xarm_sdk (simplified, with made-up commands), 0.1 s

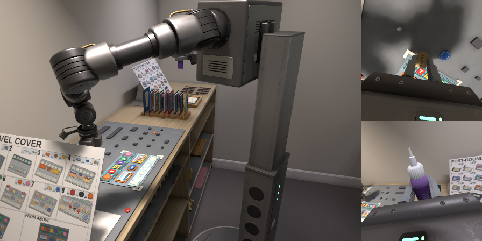R 555 -279 1215, 81 57 -14, 57 -82 0, 32. L 416 463 927, 0 0 -100, 65 -76 0, 27. Base. Camera -383 982 1467, 54 -75 -38, -81 -59 0
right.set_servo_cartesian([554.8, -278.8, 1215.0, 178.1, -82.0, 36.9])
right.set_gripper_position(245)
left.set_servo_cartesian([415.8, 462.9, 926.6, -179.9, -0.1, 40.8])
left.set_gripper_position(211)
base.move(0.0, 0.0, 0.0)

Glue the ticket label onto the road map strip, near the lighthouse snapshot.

right.set_servo_cartesian([555.2, -278.8, 1214.9, 178.2, -82.0, 36.8])
right.set_gripper_position(0)
left.set_servo_cartesian([390.6, 453.2, 929.9, -179.9, 0.2, 21.9])
left.set_gripper_position(181)
